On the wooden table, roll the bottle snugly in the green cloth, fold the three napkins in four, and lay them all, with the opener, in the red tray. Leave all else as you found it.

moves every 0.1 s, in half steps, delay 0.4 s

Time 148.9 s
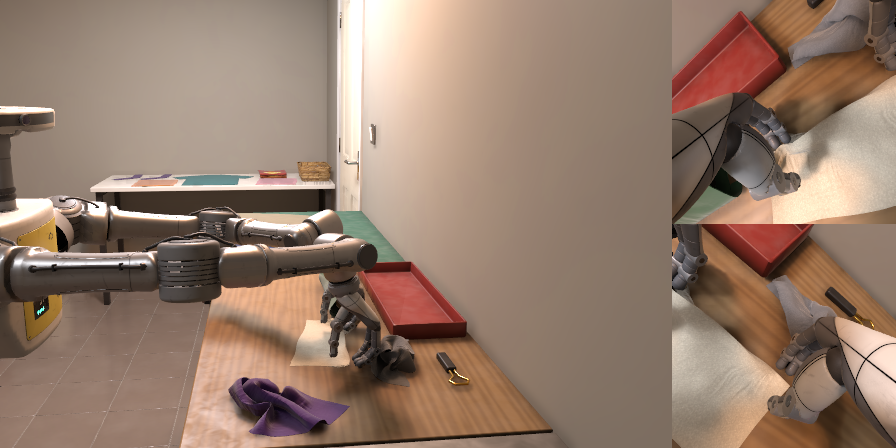C512 R505636560466594494592535517037t514524634i525577635m507577635r488578632e437571497 L499636606465594497407465492042t514477634i524420634m506417634r488422631e418589655

R498462493503500486500i500498500 L497458505501500486500i501507500m500504500
R494464490503500486500 L492464506501500488500
R491464485501500488500 L487468509501500488500
R480466481503498488500 L478466513501502488500
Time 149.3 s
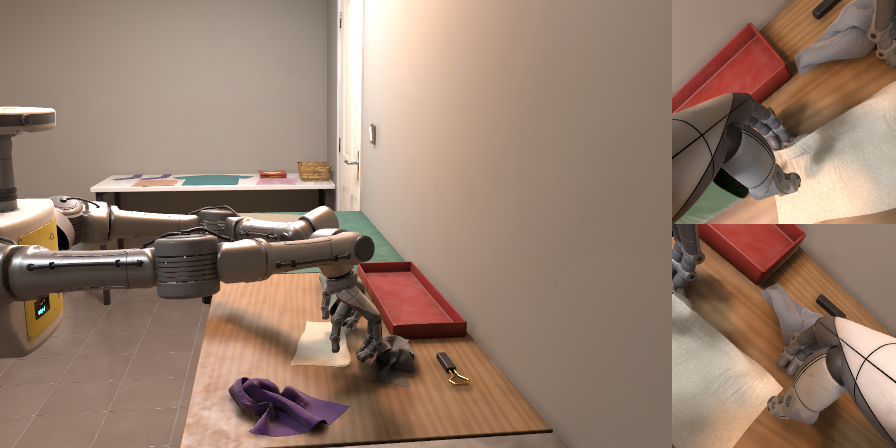C512 R506632559472596495594529517038t514524634i525579636m507577635r488578631e437567493 L500632607472596498404472492043t514477634i524415635m506419635r488422631e417588658

R469466474503496488500 L469464517500504490500
R459464467502494490500 L460464521500508490500
R450464461502494490500 L451466525500508490500
R441466454502492490500 L443468529500508490500
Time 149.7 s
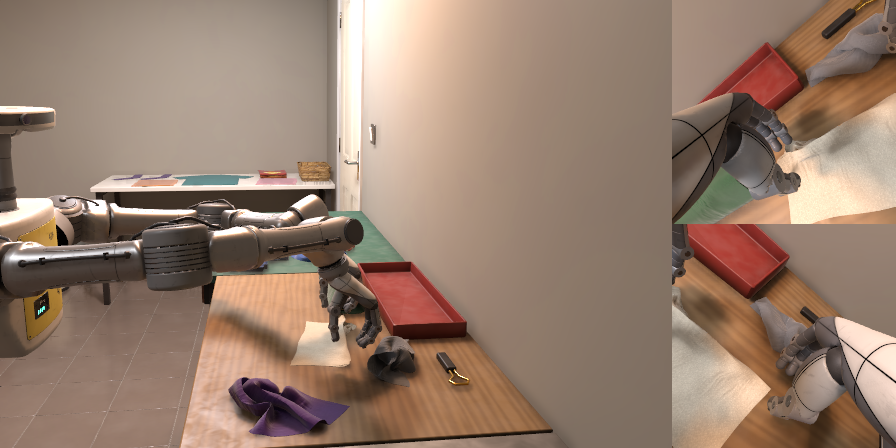C512 R506624557482598497597518517038t514524634i525578636m507577635r488578631e435562487 L499624609482598499402482491038t514477634i525422635m506422635r488422631e415585664

R438466451502492490500 L438466532500510490500
R441470456502492492500 L441470531500510492500
R446474460501492494500 L448474526500508494500
R457480467501494496500 L457482522499506496500
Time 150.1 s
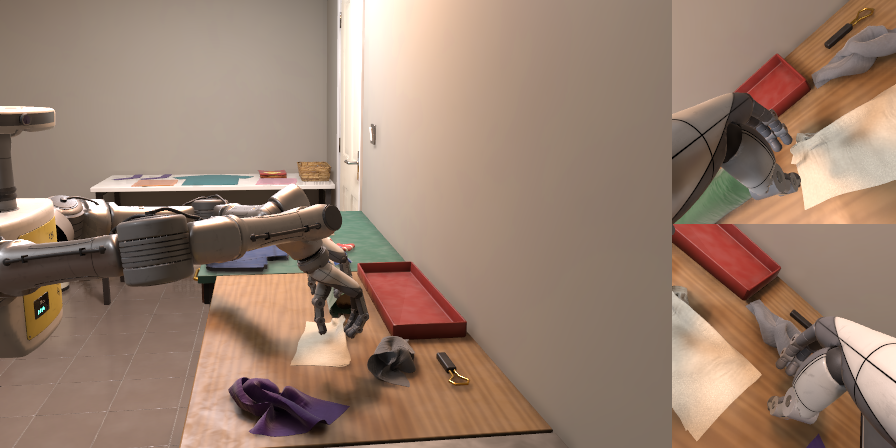C512 R498617550491600498597509521038t514524634i525577636m507577635r488578631e430556473 L491617613491600500401491496038t514477634i525422635m506422635r488422631e409584675

R467486475500496498500 L467484516499506498500
R481492487 L481492510
hold
hold
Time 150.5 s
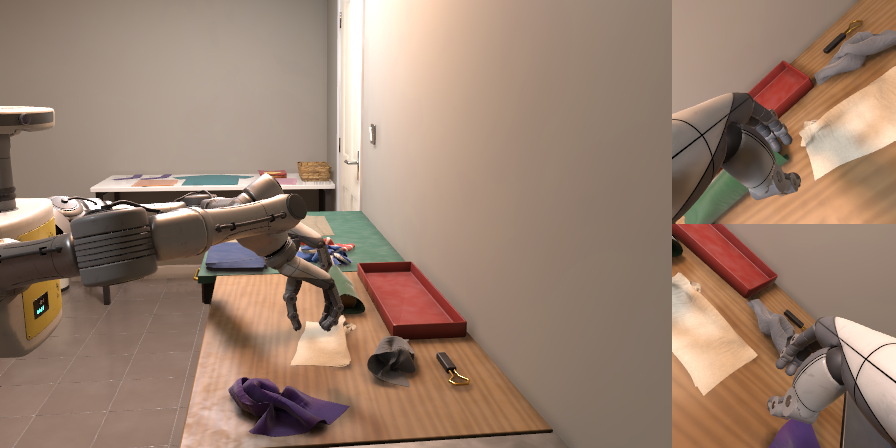C512 R485610541499600499596501528038t514524634i525577636m507577635r488578631e421551457 L480611620499600501400499502038t514477634i525422635m506422635r488422631e399583687

hold
L507506496t500498500i500501500m500501500r500501500
L519518490500502500500t500497500
L528532486t501491498i499504499m500502499e517514482
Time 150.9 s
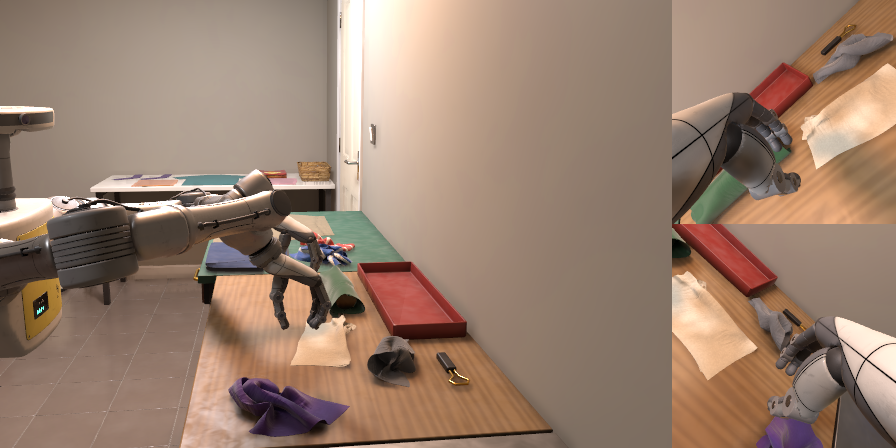C512 R481609538500600500596500529038t514524634i525577636m507577635r488578631e417550452 L475609622500600500400500505038t514477634i525422635m506422635r488422631e395583691

L533540484500502498500t500499500i500499500m501500500
R498498500 L531542485500504498500i500500501m500500501
L526546486m500500501
L521548489i500501500
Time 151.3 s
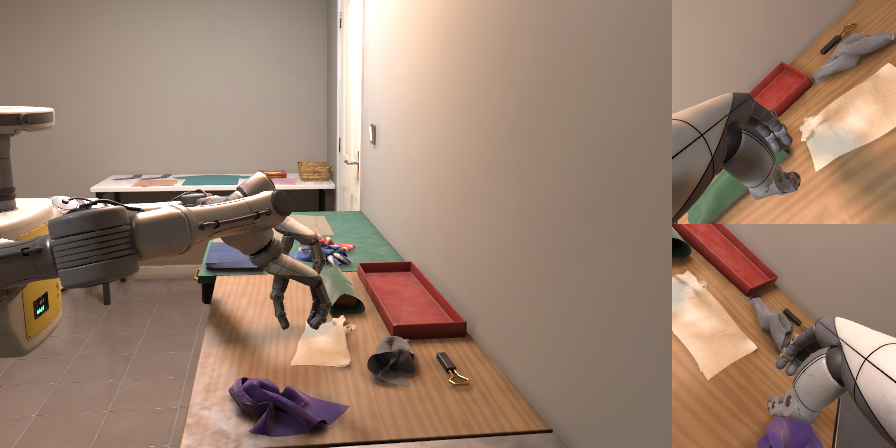C512 R481609538500600500596500529038t514524634i525577636m507577635r488578631e417550453 L478611621499600500400499506036t514475634i525423635m506423635r488423631e397584689

L515548491t500501500
L510544492
L508540494
L503536495
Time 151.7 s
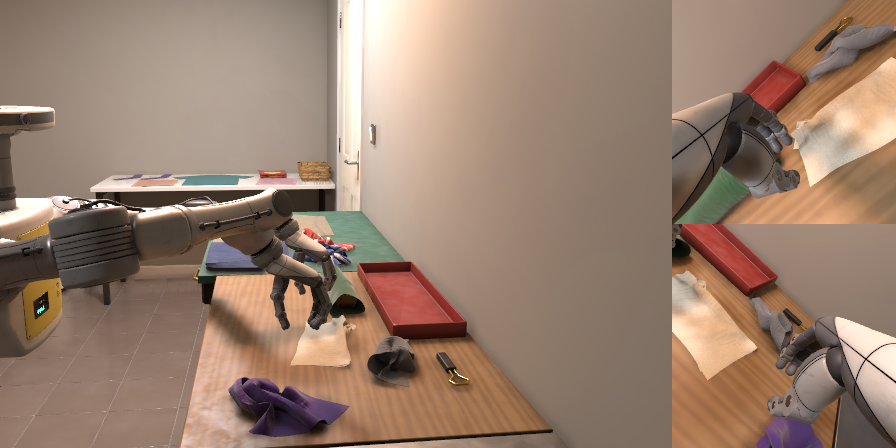C512 R481609538500600500596500529038t514524634i525577636m507577635r488578631e417550453 L485621618499600500400499508034t515474634i525423636m506424636r488423631e400588685

L501532496
L500526500
L498520500
L498510500
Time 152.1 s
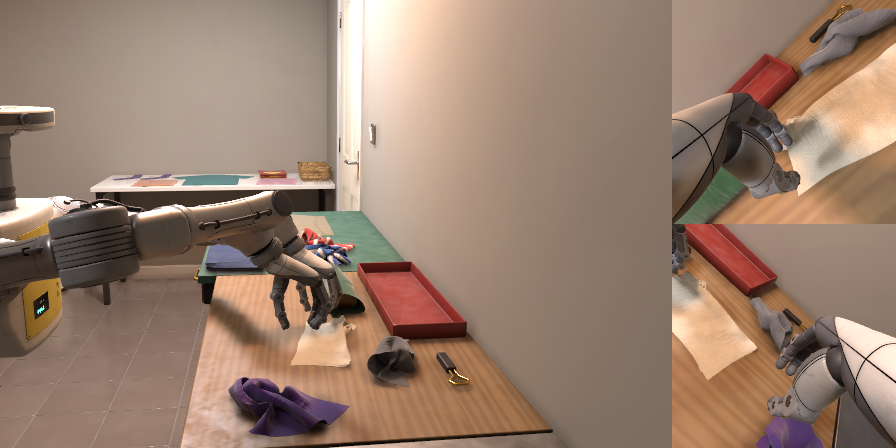C512 R481609538500600500596500529038t514524634i525577636m507577635r488578631e417550453 L488631616500600500400500508034t514475634i525424635m506424636r488423631e401595682

hold
hold
L498498500
L498500500
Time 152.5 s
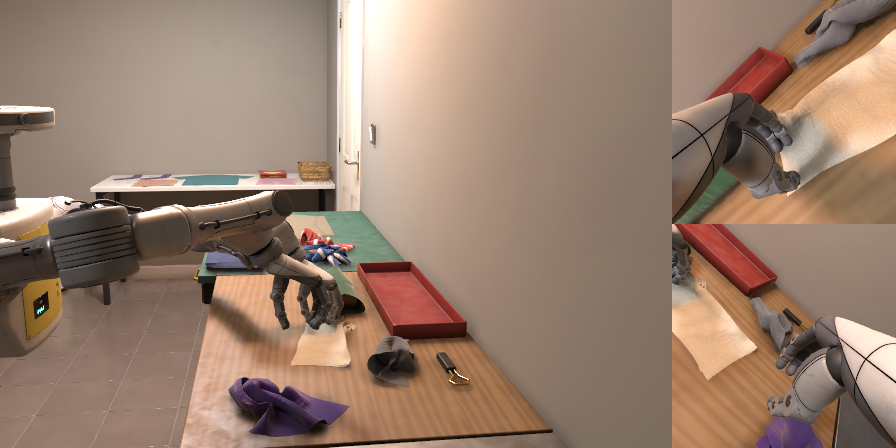C512 R481609538500600500596500529038t514524634i525577636m507577635r488578631e417550453 L488637616500600500400500508034t514475634i525424635m506424636r488423631e401598682

L498504500
L498506500
L498508500
hold
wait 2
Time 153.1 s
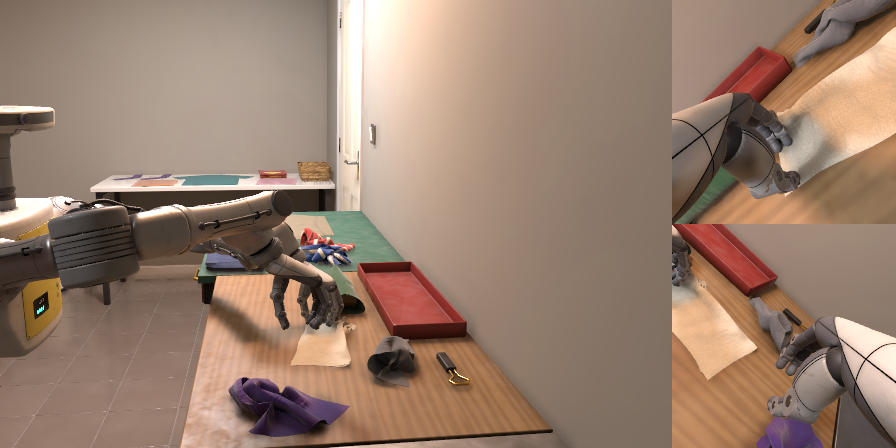C512 R481608538500600500596500529038t514524634i525577636m507577635r488578631e417550453 L489638616500600500400500508034t514475634i525425635m506424635r488423631e401599681

Lt501496500i500502500m500503500r500503500
Lt501495500i500504500m500505500r500505500
Lr500505500
Lt501495500i500504500m500505500r500505500
L498508501i500504500m500505500r500505500
Lt501495500m500505500r500505500
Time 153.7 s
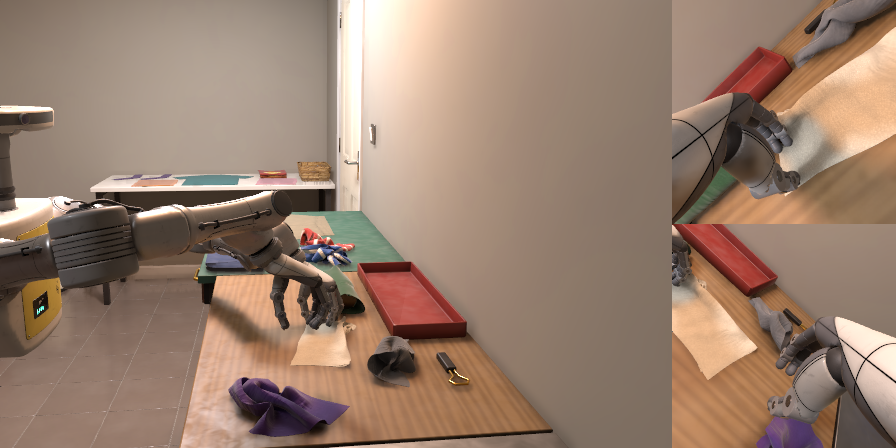C512 R481609538500600500596500529038t514524634i525577636m507577635r488578631e417550453 L489638616500600500400500508032t515474634i525426635m506426635r488425631e401599681

Lt501495500i500504500m500505500r500505500
Lt501495500i500504500m500505500r500505500
L498506501t501495500i500504500m500505500r500505500
Lt501495500i500504500m500505500r500505500
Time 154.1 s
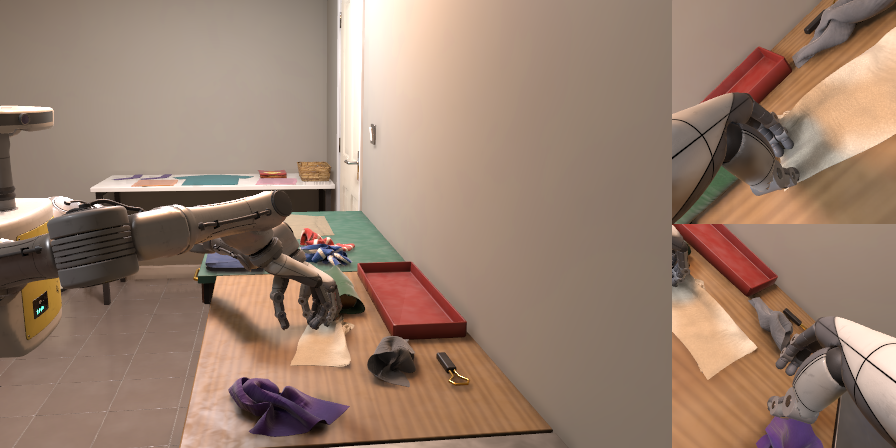C512 R481609538500600500596500529038t514524634i525577636m507577635r488578631e417550453 L489638615500600500400500508022t515470634i525431635m506433635r488432631e401599681

Lt501494500i500504500m500505500r500505500
Lt501494500i500504500m500505500r500505500
L498508501t501494500i500504500m500505500r500505500
Lt501494500i500504500m500505500r500506500
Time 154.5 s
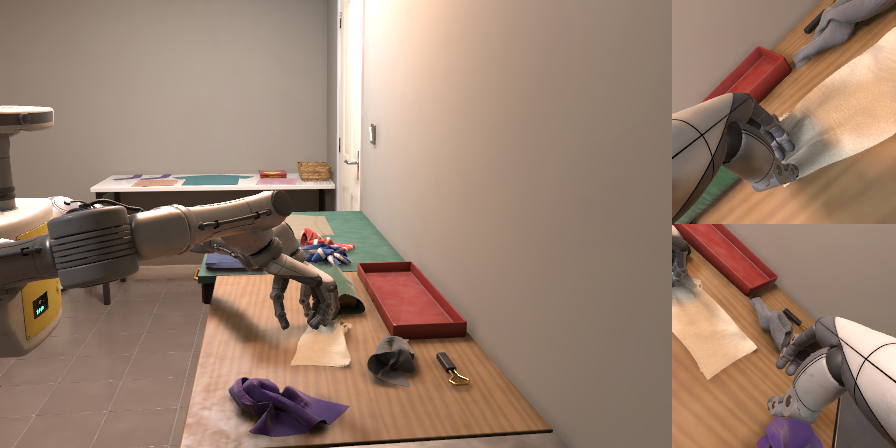C512 R481609538500600500596500529038t514524634i525577636m507577635r488578631e417550453 L489638616500600500400500508012t516466635i525435635m506439635r488438631e401599681

Lt501494500i500504500m500505500r500505500
Lt500498499i500505500
L498508500i500505500
Li500506499m500502499
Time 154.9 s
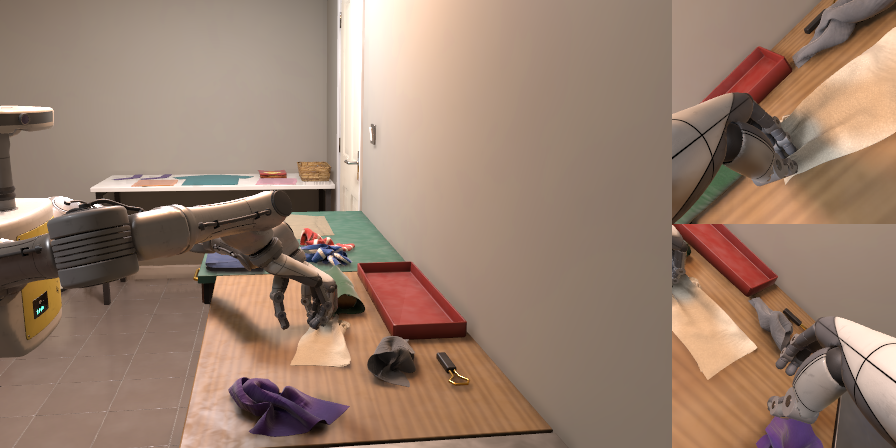C512 R481608538500600500596500529038t514524634i525577636m507577635r488578631e417550453 L488638616500600500400500508001t517460635i525440635m506445635r488445632e401599681

L498506501t501491498i499503499m500502499
Lt502479493i498508496m500505497
Lt504468487i496514493m499509495
Lt504466484i496517491m499510494
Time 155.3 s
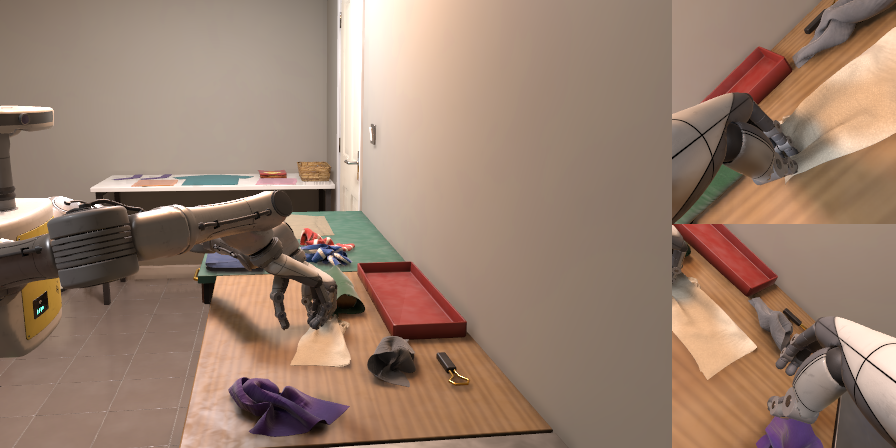C512 R481609538500600500596500529038t514524634i525577636m507577635r488578631e417550453 L489638616500600500400500508000t517461635i525445636m506448636r488449632e401599681

L498508501t504467485i496517492
Lt504468485
Lt504468485i499518492
L498508501t504469485
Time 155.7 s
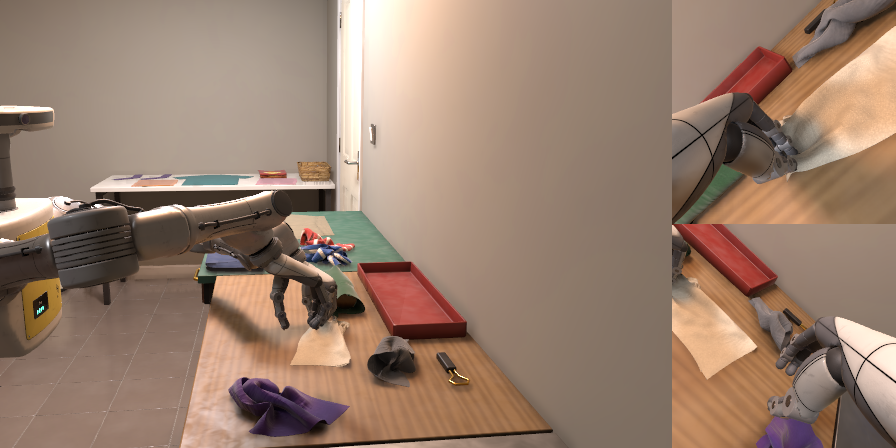C512 R481609538500600500596500529038t514524634i525577636m507577635r488578631e417550453 L489638616500600500400500508000t517458635i525444636m506447636r488449632e401599681

Lt504469485
Lt504468485
Lt504469485
Lt504469485
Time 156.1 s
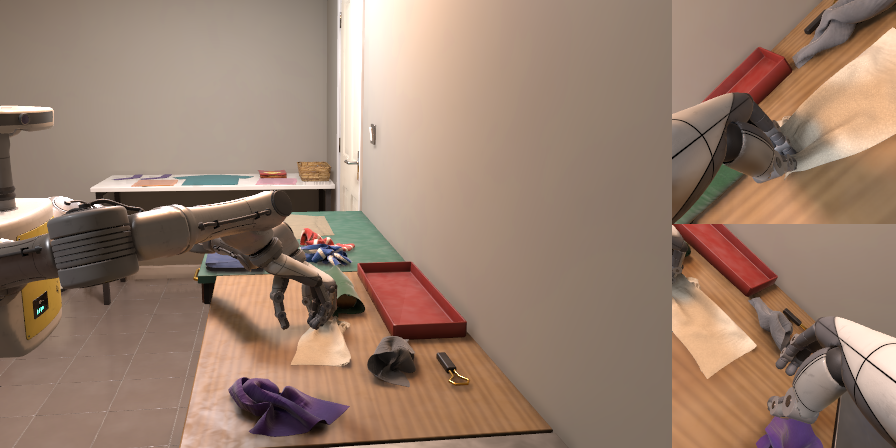C512 R481608538500600500596500529038t514524634i525577636m507577635r488578631e417550453 L489638616500600500400500508000t517457634i524444635m508447635r488449632e401599681

Lt504469485
Lt504469485
Lt504469485
Lt504469485
Lt504469485
Lt504469485
Lt504469485
Lt504469485
Lt504469485
Lt504469485
Lt504469485
R498498500502500500500t499497500i500503500m500503500r500503500 L496504499t504469485
R498498500506502501500t499495500i500505500m500506500r500506500 L493496496t504469485
R498496500510504502500i500505500m500505500r500505500 L489486493t504469485
R497496497512504503500 L488474491500500498500t504469485
R497496497512504503500 L486464488t504469485
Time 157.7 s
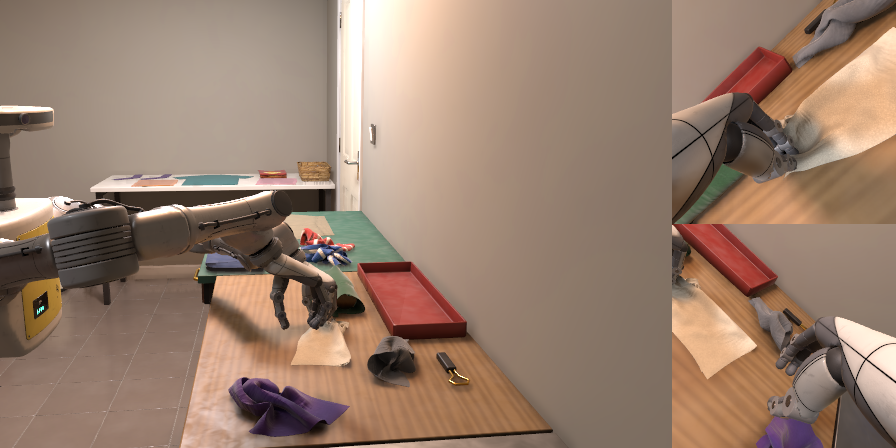C512 R481608538500600500596500529038t514524634i525578636m507578635r488578631e417550453 L489638616500600500400500508000t517457634i526445635m508447635r488449632e401599681

R497496497516504504500 L486458488500500498500t504469485
R497496495517506504500 L486454488t504469485
R497496495519506505500 L485450486500500498500t504469485
R495496497521506505500 L485446486t504469485
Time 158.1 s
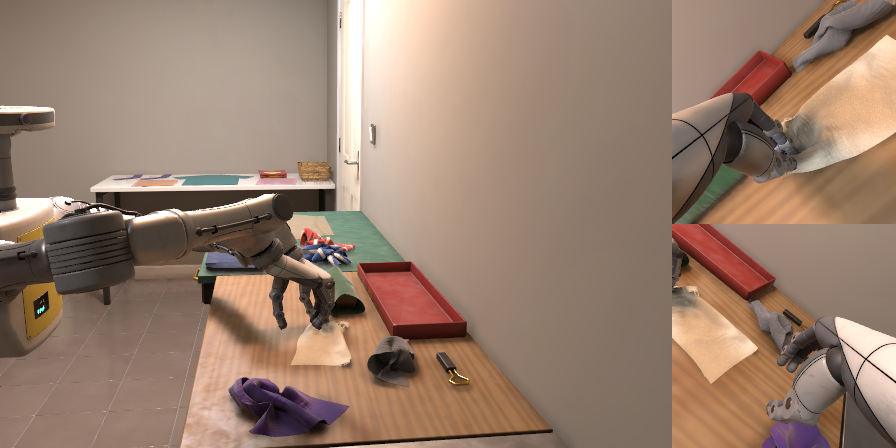C512 R481608537498600507596500527048t513519634i525583636m507583635r488584631e416551450 L487634614501600500400501508000t517457634i526445635m508447635r488449632e401598681

R495498497521508505500 L487446486499500498500t504469485
R497498497522508503500e488512483 L489444487499500496500t504469485
R497500497522506503500 L488442489t504469485
R495500497524506504500 L490444489500498498500t504469485
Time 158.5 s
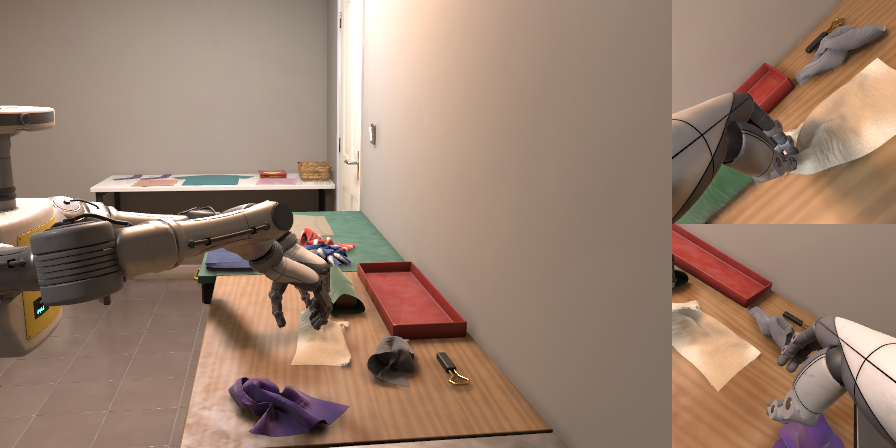C512 R481607537495598521597500523048t513519634i525583636m507583635r488584631e414553446 L484624611502600500400502508000t517457634i526445635m508447635r488449632e402594681

R495500497523506506500 L491442487501498496500t504469485e510464492
R494500499524506504500 L491442487499500496500t504469485
R494500500524508504500 L492440490499500496500t504469485
R493500502524508504500 L492440490t504469485
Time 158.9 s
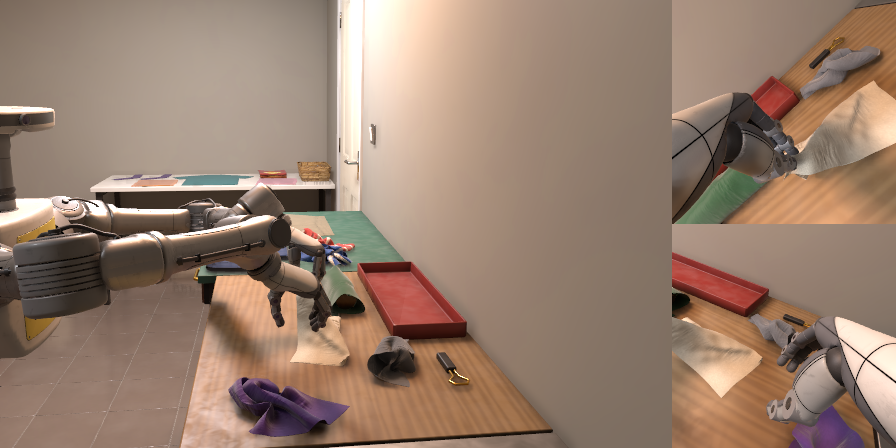C512 R480607537494593537598500518048t513519634i525583636m507583635r488584631e410556442 L482612608505600500400505508000t517457634i526445635m508447635r488449632e404588681

R495502505524506502500 L490440489501500496500t504468485
R495502505524506502500 L492440490499500496500t504468485
R492502506524508502500 L492438490499500496500t504468485
R492502508524508502500 L492436492499500496500t504468485
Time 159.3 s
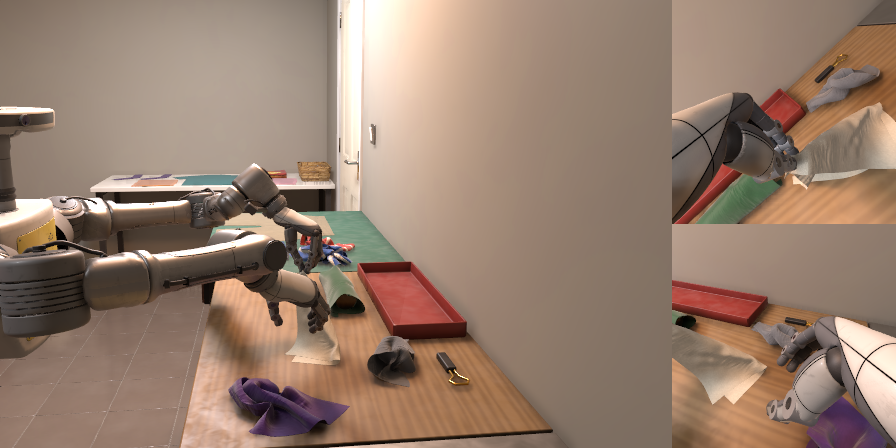C512 R479607538493584553599500512048t513519634i525583636m507583635r488584631e407560437 L481599606508600500401508507000t517457634i526445635m508447635r488449632e405581680

R494502509524508502500 L492436492499498496500t504468485
R493504511527508500500 L494436492500498494500t504468485
R491504512527508500500 L494436492501500494500t504468485
R491504512525508500500e497512495 L494434492501500496500t504468485
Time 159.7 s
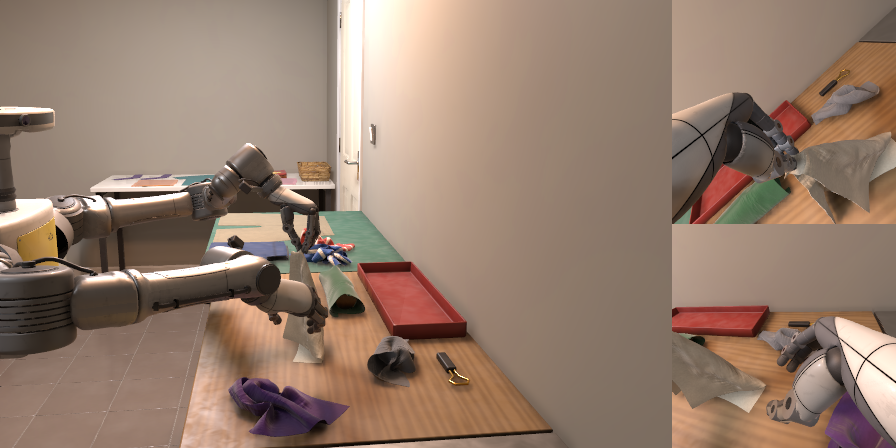C512 R478607539496573568600500507048t513519634i525583636m507583635r488584631e404565434 L479586603511599500401511507000t517457634i526445635m508447635r488449632e407574677

R493504513525508500500e502510500 L494436492499500496500t504468485
R493504513523508500500 L495442495500500494500t504468485m498511495
R491504512520506501500 L497448495500500494500t504468485
R493502513518506500500 L497452497t504468485
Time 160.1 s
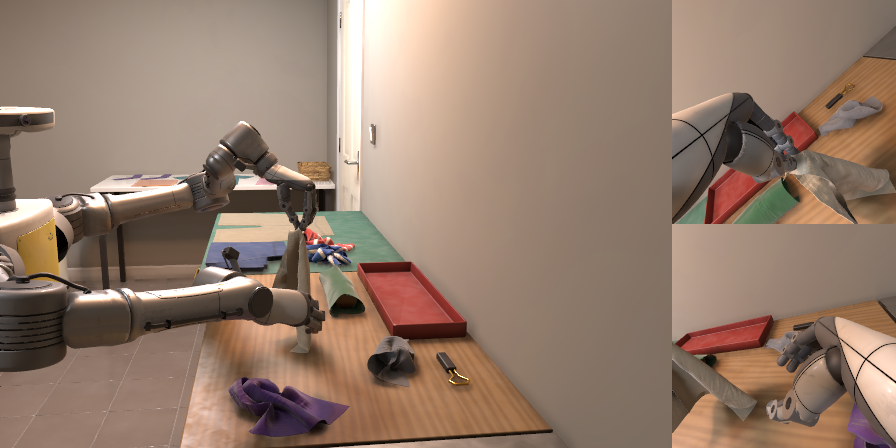C512 R478608542500558581600500501048t513519634i525583636m507583635r488584631e402569431 L479572601515599500401515506000t517457634i526445635m508447635r488449632e408567675

R493504511516506500500 L497458497499498496500t504468485
R494504509513504499500 L497464497t504468484e500478492
R494502509511504499500 L496470499501500496500t504468484
R496498507508504500500 L496478501t504468485
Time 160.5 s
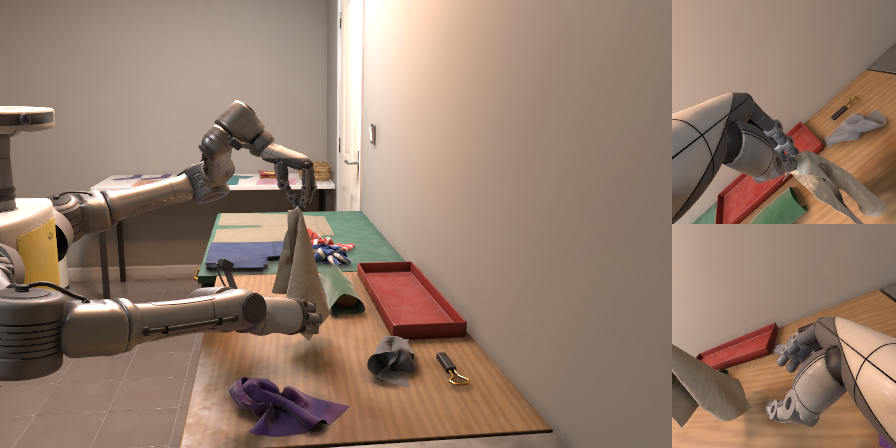C512 R477608544504544590600500495048t513519634i525583636m507583635r488584631e401571431 L478560599518598499402518506000t517457635i526445635m509447636r488449632e409559672

L498490501t504468485
Lt504468485
Lt504468484
Lt504468484
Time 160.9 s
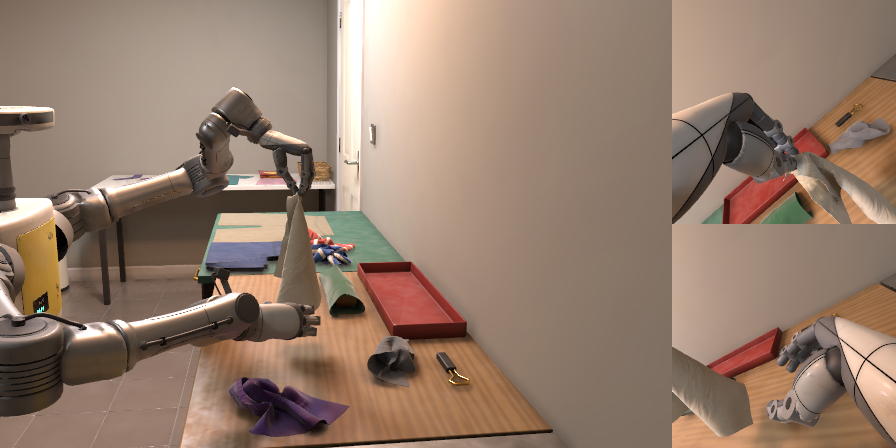C512 R476609546508535593600500492048t513519634i525583636m507583635r488584631e400581430 L478553599520598500402520506000t517457634i526445635m509448636r488449632e409554670

Lt504468484
Lt504468485
R495498503 Lt504468485
L495498503t504468485
